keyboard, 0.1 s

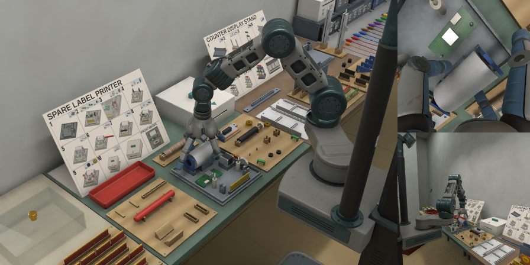R 26 1079 1401, 0 100 -1, -74 1 68, 65, tips 0 -42 157, 111 0 148, 0 42 157, -114 0 147. Base. Camera 1130, 1 58 82, 100 -2 0

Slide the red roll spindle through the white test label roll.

> r10 z2 index 2 0 -2
